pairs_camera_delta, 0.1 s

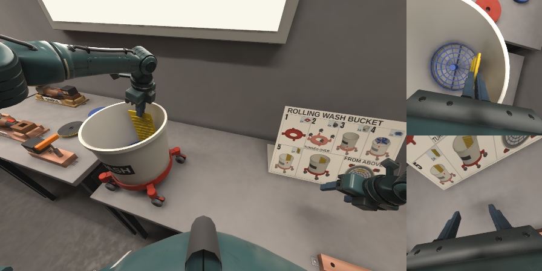R 428 185 490, 0 40 92, 89 42 -18, 64. L -245 -88 594, -33 63 70, 29 -64 71, 5. Base. Head 0 42. Camera 630, 0 -74 -67

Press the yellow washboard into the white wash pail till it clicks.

R: position x=+0 y=+0 z=+0 | L: position x=+0 y=-2 z=-2 rotation rx=+0.0 ry=+0.1 rz=-0.2 grip=-5 | base forward=+0 left=+0 turn_left=+0.0 | head pan=+0.0 tilt=-0.1
